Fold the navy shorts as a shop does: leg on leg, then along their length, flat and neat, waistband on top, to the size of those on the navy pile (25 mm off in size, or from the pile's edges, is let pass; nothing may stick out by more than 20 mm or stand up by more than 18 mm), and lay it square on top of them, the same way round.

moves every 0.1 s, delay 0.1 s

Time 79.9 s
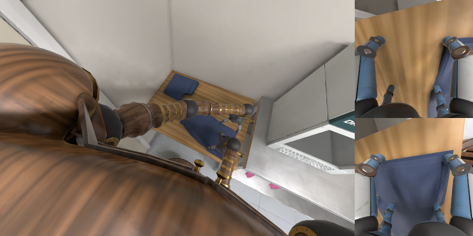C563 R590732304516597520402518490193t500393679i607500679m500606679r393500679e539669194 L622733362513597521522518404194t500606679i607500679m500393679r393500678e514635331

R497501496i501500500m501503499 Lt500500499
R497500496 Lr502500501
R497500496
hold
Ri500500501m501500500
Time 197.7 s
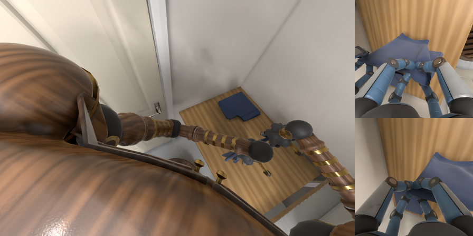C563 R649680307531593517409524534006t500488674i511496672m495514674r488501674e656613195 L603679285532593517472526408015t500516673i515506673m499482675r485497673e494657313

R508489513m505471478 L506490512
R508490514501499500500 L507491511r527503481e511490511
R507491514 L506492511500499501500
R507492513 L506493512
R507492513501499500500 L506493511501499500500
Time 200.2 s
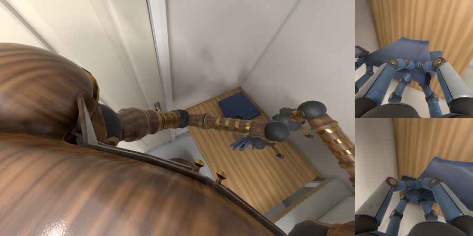C563 R660672326530593520408523531006t500488674i511496672m495514674r488501674e661608210 L615672302530593520476527407015t500516673i514506673m500482675r485497673e504647322

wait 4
B502499500
B508496501
B517490501
L500501501500500500500 B526485502
B533480502
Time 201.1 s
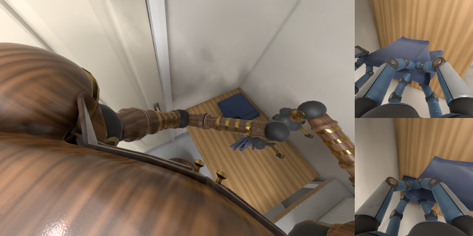C563 R661671327530593520408523531006t500488674i511496672m495514674r488501674e663608211 L616671303530593520476528407015t500516673i514506673m500482675r485497673e506647323

B539477502
B542475503
B541476503
B538477503
B533480502
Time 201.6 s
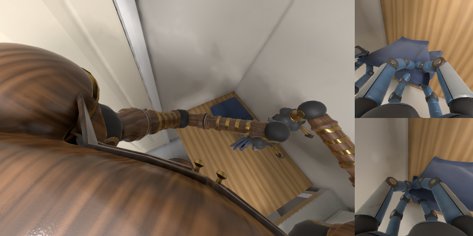C563 R660673326530593520408523531006t500488674i511496672m495514674r488501674e660608210 L615672302530593520476527407015t500516673i514506673m500482675r485497673e503647322

B526485502
B517490501
B508495500
hold
hold
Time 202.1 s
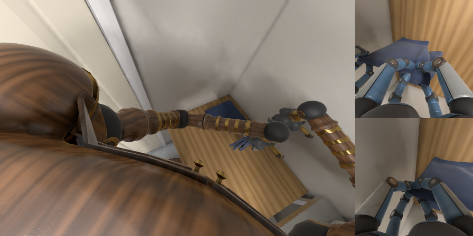C564 R659672325530593520408523531006t500488674i511496672m495514674r488501674e659607209 L614672302529593520476527407015t500516673i514506673m500482675r485497673e502647321

hold
hold
hold
hold
hold
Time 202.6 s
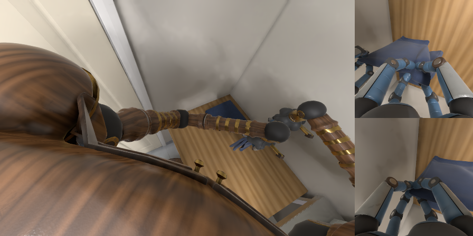C563 R661672326530593520408523531006t500488674i511496672m495514674r488501674e661608210 L615672302530593520476528407015t500516673i514506673m500482675r485497673e504647322

hold
R497498499 L497498499
L498499499
hold
R500499500
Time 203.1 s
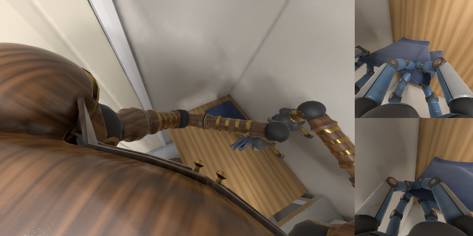C563 R660672326530593520408523531006t500488674i511496672m495514674r488501674e661608210 L615671302530593520476528407014t500516673i514506673m500482675r485497673e504647322

hold
hold
hold
hold
hold
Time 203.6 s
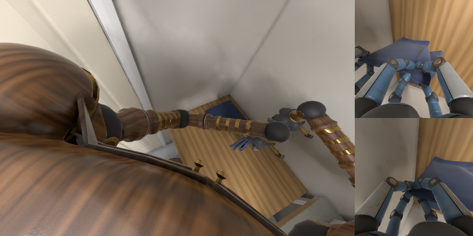C563 R660672326530593520408523531006t500488674i511496672m495514674r488501674e661608210 L615672302530593520476528407014t500516673i514506673m500482675r485497673e504647322

hold
R500499502 L499503502
R501499503501500500500 L500506504
R501500504 L500508506
R501500505501501501500 L500508506501501500500
R500501506 L500509506
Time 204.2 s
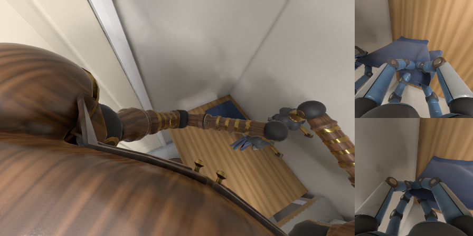C563 R661673328529593521408522531006t500488674i511496672m495514674r488501674e660608211 L616675304530593520476528407014t500516673i514506673m500482675r485497673e503647322

R500501506501500500500 L500510507
R500502507502500500500 L499510508
R499503507502501501500 L498510509t500483490
R498504507 L498511509501501501500
R498504508501501500500 L497511509m500531478
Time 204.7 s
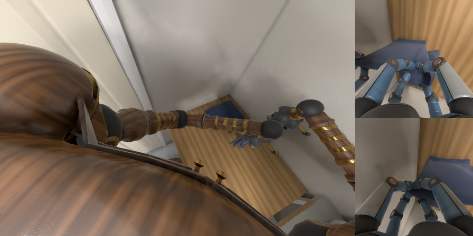C563 R662675331528593522408520533006t500488674i511496672m495514674r488501674e660610213 L617680308530593520475528407014t500516673i513506673m500483675r486497673e501648322

R497504509502501500500 L496511509t500483489i474494481r528503480
R495505509 L494512509
R494506510501500501500 L493512509
R493507511501500501500 L492511510501500500500e492502504
R492509512 L491512511
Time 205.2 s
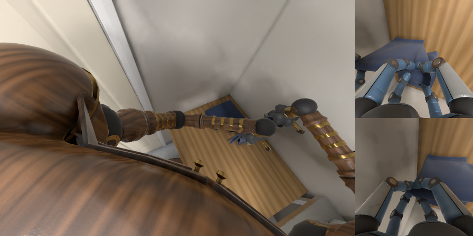C563 R660678336528593524408518534006t500488674i511496672m496514674r488502674e658612217 L616686313529593521474529408013t500516673i513505673m501483675r486496673e498650322

R492511514502500500500 L491512513
R492512515 L491513513
R491513515 L491513513501500501500
R490513515501500500500 L490512514
R491512516502500501500 L490512514
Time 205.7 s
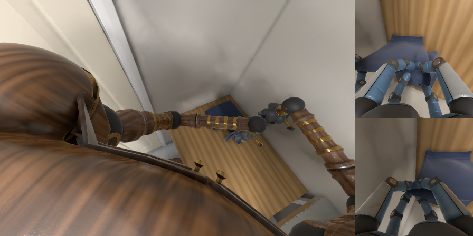C563 R656685344527593525408517535006t500488674i511496672m496514674r488502674e656617224 L612693320529593522474530408013t500516673i513505673m501483675r486496673e492653323

R491512516 L490512514
R490512516 L490512514501500500500
R491511516502500500500 L490512514
R491511516 L490513514501500501500
R491511516 L490513515e493500504
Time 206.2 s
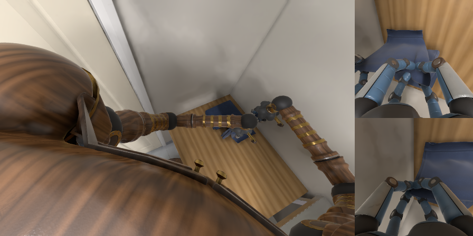C563 R652693354526593527408515535006t500488674i511496672m496514674r488502674e653621232 L608699328528593523474531408013t500516673i513505673m501483675r486496673e486655322

R490512516501501501500m504470478 L490512515e492500504
R490512517502501501500 L490512516e491502502
R491511517502500500500 L490512515501500500500e492503501
R491511517 L489512515
R490512517502500500500 L489513515
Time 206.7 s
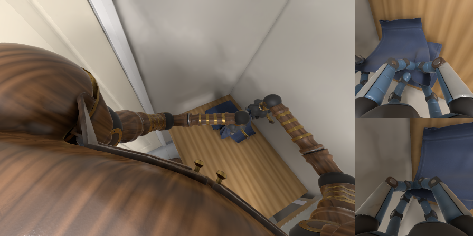C563 R647701364525592529408514536006t500488674i511496672m496514674r488502674e648625243 L604707338528593524474532409013t500516673i513505673m501483675r486496673e480657322

R490513517 L489513516501500501500
R490512518501500501500 L489512516
R490512518501500501500 L489512516
R490512518502500500500e491502519 L489512516
R490512518e490501519 L489512517
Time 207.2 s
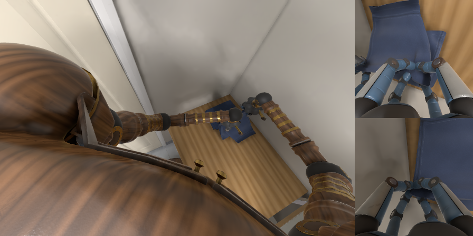C564 R642708373524592530408512536006t500488674i511496672m496514674r488502674e644627250 L600713346527593525474532409013t500516673i513505673m501483675r486496673e477658322

R490511517502500500500e489502519 L490511516501500500500
R490511517 L489511516
R490511516 L489510515
R491510516502500501500 L489509515501500501500
R491509517 L490509515e496498506
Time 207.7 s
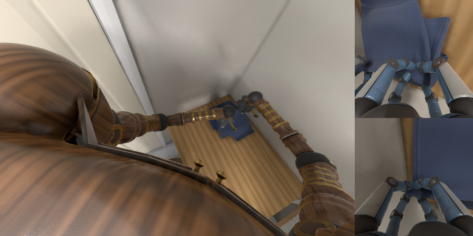C564 R637716383524592532408511537006t500488674i511496672m496514674r488502674e638628260 L595719355527593526474533409013t500516673i513505673m501483675r486496673e473659322

R491509516502501500500 L490509515e496498506
R491509515 L490508515501500500500e496499504
R492509515502500500500i474504481 L490508514
R492507514 L490507513
R495504508 L493504508
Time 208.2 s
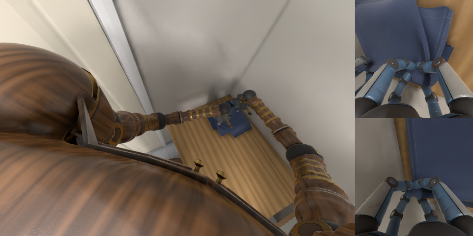C564 R633722393523591534408509538006t500488674i511496672m496514674r488502674e631629270 L591724364526593527473534410013t500515673i513505673m501482675r486496673e470659323

R498500502
hold
hold
hold
hold
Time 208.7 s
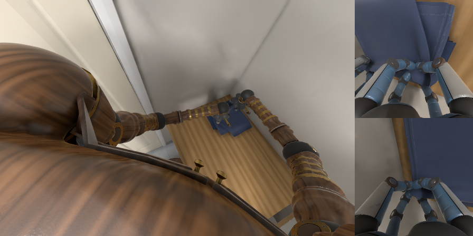C564 R632723394523591535408509538006t500488674i511496672m496514674r488502674e630629271 L590725366526593527473534410013t500515673i513505673m501482675r486496673e470659323

R497501502 L496502502
R496502504 L494503504
R495503505501500500500 L493504506501500501500
R495503506 L492504507
R494504507 L492505507
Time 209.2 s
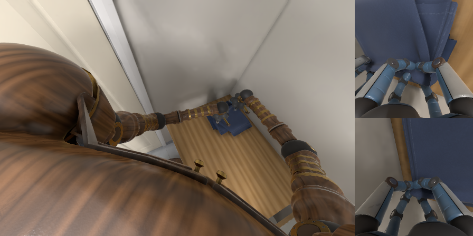C564 R631724396523591535408508538006t500488674i511496672m496514674r488502674e629629272 L589726367526593527473534410013t500515673i513505673m501483675r485496673e469659323

R494504507501500501500 L491506508
R494505507 L491506509
R494505508 L491506509m499532478
R495504507 L491506508
R494504507501500500500 L491507509
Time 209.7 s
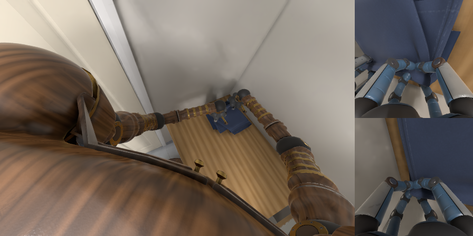C563 R628727400522591535408507538006t500488674i511496672m496514674r488502674e625629277 L587727372526593527473534410013t500515673i513505673m501482675r485496674e468659323

R495504508 L491508509
R495505507501501500500 L491509509t500484490
R495505507t500518487 L491510509
R495506507501500500500 L491510509
R495507507 L492511509e499497506
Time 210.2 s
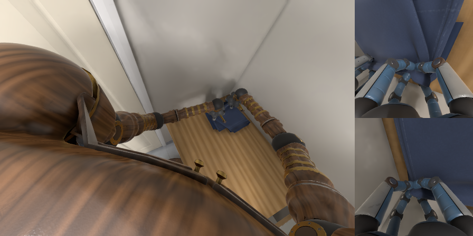C563 R626729405522591536408507539006t500488674i511495672m496513674r488502674e621629283 L585728376527593527474534410013t500514672i513504672m501482675r485495674e467659325

R496507506 L492512509
R496508506501500500500i474505482 L492512509
R496508505 L493512508
L493512507
R498508503 L493512506502500502500
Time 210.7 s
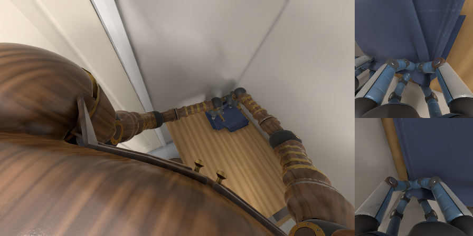C563 R626729407522591536408507539007t500487674i511495671m497513674r488502674e620629285 L584729379527593527474534410012t500514672i513504672m501482675r484495674e467659327

hold
hold
R500503503t500518488i475506484m503472480r528498479 L494509505
R502500503t500515490i479506487m503476483r524498482 L494507506
R502500504t500511493i485505491m503481488r519498487 L494506506
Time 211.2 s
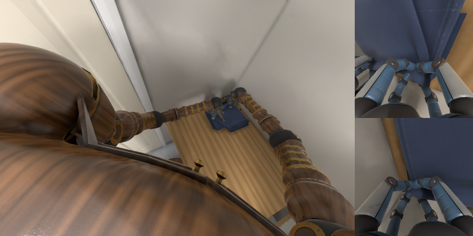C563 R626729408522591536408507539007t500487674i511495672m497513674r488502674e620628286 L584728379527592527473534410012t500514672i513504672m501482675r484495674e466659327

Rt500509495i487504493m503484490r516498490 L495506505t500487492i478496484m499530480r527505481
R500500502t500505497i492504497m503489494r510498494 L496505504t500492496i484496490m499524486r521505487
R501499501t500496501i503504503m503501500r498498500 L496505504t500493497i486496492m499521488r518505489
R501499501t500491503i511504506m503509503r489498503 L497505505t500497499i492496496m499515492r512505493
R501500502t500490503i512504506m503509503r487499504 L497504505t500506504i505496502m499501499r499505500
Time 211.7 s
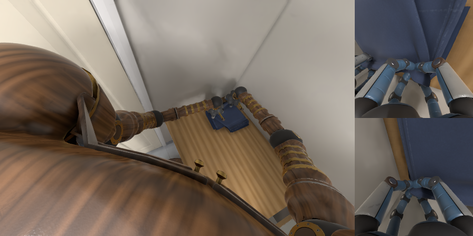C563 R626728408522591537408506539010t500486675i512495673m497515676r488501675e620628284 L584728380526593527473534410013t500515673i513504673m501482676r484495675e466658327

R500500501t500492503i514506506m502509503r488499504 L497504505t500514505i515496505m499490502r488505503
R499500500t500495501i515506506m502507502 L498504505t500513506i515495506m500491503r490505503
R499501500i516506506m501506501r496500501 L499503504t500518506i518496505m500487502r487504502
R499501500t500498500i517506505m501505500 L499503503t500517507m501491502r493503501
R499501500t500497500i518506505m500504499r498500500 L499504503t500522506i514498501m500492500r490502500
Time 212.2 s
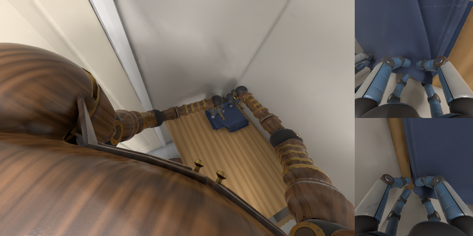C563 R627727409522590537408506539036t500474679i521498677m501530680r473500679e620627285 L584727382526593528473534410034t500523675i531500679m500469679r468500679e467657328

Ri519506505r498500500 L499504502t500520506i507499500m500499500r495501499
R497502499t500497500i519505505m499500499r497500500 L499505502t500525505i504501499m500496499r492500499
R497502499t500497500i521505505r496500500 L499505501t500524506i499501499m500497500r499499500
R498502499i521505505 L498505501t500528506i501501500m500494500r498499500
R497502499i521505506 L498505500t500527506r500499500
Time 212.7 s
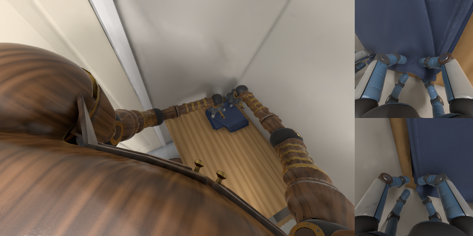C564 R627726410522590537408506539043t500469679i529500677m500532679r470500679e619626285 L584726384526593528473534410052t500534676i539500679m500463679r460501679e467656329

R496501500t500499500 L497505501t500526506i501500500
R496501500i519504506 L496504502t500524506m500499500
R496499501 L495503502t500507503i495500498m500505499r504499499
R495498500 L495502502t500495500i488500496m500512496r512500496
R495496500i514504504 L495499502t500487496i480500492m500520492r519500492
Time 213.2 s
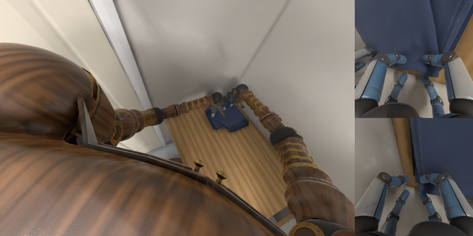C563 R627725411522590537408506539044t500468679i535500679m500532679r468500679e619626287 L583725385526593528473534410064t500543678i539500679m500460679r460500679e467656330

R496493499i510504503 L496494503t500486495i481500492m500519492r519500492
R497489497i507503503e504495501 L497490501t500493498i492500497m500508497r508500497
R498486496i502502501e507494499 L498486498t500500501i502500502m500498502r498500502
R499483494i498500500 L499484495t500504503i506500505m500493505r494500505
R500482493i490497497 L500482493t500509504i518500507m500482507r483500507e501496506
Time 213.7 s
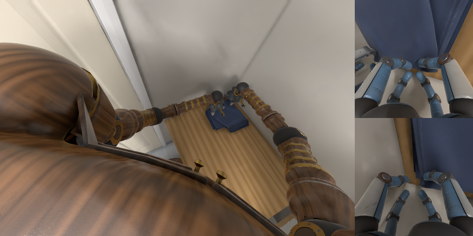C564 R626719410522590537408506539044t500468679i545504683m500532679r468500679e623624284 L582720385525593528473535410034t500531675i522500673m500477673r477500673e466656329

R500482492i488497496 L501482492t500509503i517500505m500483505r484500505
R500483492i490497497 L501483492
R501484491 L501485491
R501485491 L502485489
R502486490 L503486488
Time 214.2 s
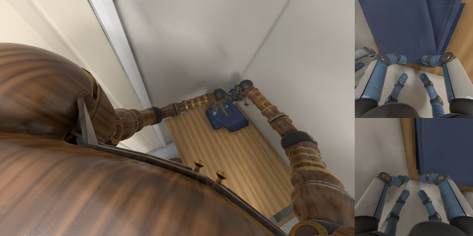C564 R627710407522590537408506539044t500468679i533500679m500532679r468500679e628623280 L583711382525592528473535410061t500540679i540500679m500460679r460500679e465656330

R502487490 L502487489
R502489490 L502489490
R500491492 L502491491
R500494495 L500494494
hold
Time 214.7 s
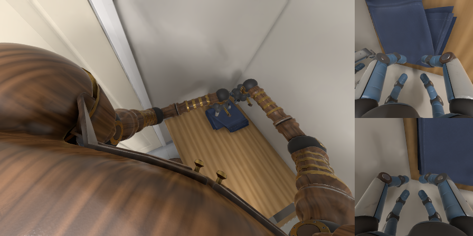C564 R628704402522590537408506539044t500468679i532500679m500532679r468500679e633623274 L585704376525593528473535410062t500541679i540500679m500459679r460500679e467656330

hold
L499500500
hold
hold
R501500493t500494500i505500500m500506500r494500500 L501500494t500504500i504500500m500496500r496500500
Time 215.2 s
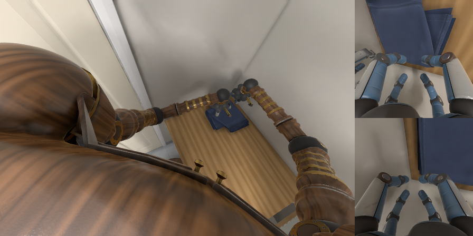C564 R628704402522590537408506539044t500468679i532500679m500532679r468500679e633623274 L585704376525593528473535410062t500541679i540500679m500459679r460500679e467656330

R503500487t500491500i509500500m500509500r491500500 L504500488e504498502
R505501482 L506501484
R506501480e508502487 L507501483
R507502478 L507502480i501500500
R507502477499500500500 L508502479501500500500
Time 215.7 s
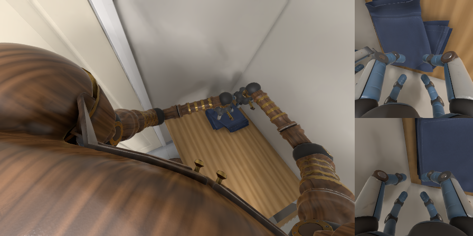C564 R631704394522590537408506539062t500459679i541500679m500540679r460500679e637624267 L588705369525593528473535410069t500545679i544500679m500455679r456500679e469656329

R507502475 L509502478
R508502474499500499500 L508501477
R508502474 L509502476
R507502473499500500500 L509502476501500501500e511498499
R508502473 L509502475e512497500
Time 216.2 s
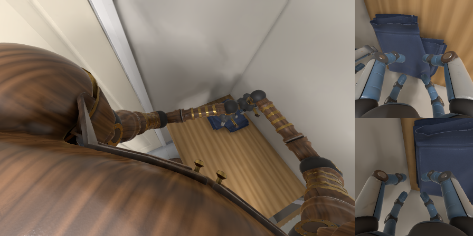C564 R636706378522591536408507539062t500459679i541500679m500541679r459500679e642628251 L594707355524592530473536411069t500545679i545500679m500455679r456500679e474657325

R508502473 L510502476
R508502473499500500500 L509502477
R508502474 L508502477
R507502475e506500481 L508502478
R506502476499500499500 L508501479501500500500
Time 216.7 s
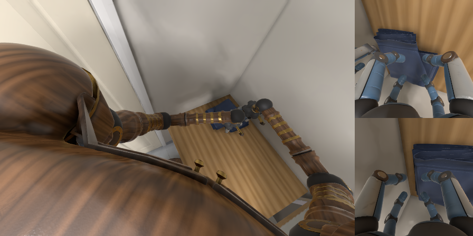C563 R641708365522591536408507538062t500459679i541500679m500541679r459500679e644630240 L599708344524592530473536411069t500545679i545500679m500455679r456500679e478657323

R506502479 L507501481
R506501481499500500500 L507501482
R505500483 L505501485
R503501486 L504500487
R501500492 L502500493
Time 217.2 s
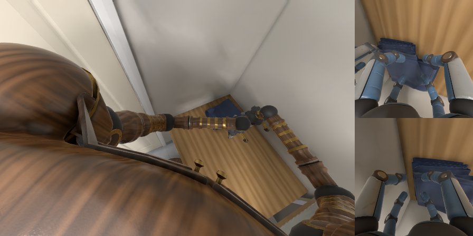C563 R644709355523591535408508538062t500459679i541500679m500541679r459500679e646631229 L603709335524592531473537411069t500545679i545500679m500455679r456500679e483657321

Le503496504
L498499500
hold
Rt500502500i496500500m500497500r503500500 Lt500498500i497500500m500503500r503500500
R499501500t500508500i491500500m500492500r509500500 L500501501501501500500t500492500i491500500m500509500r509500500
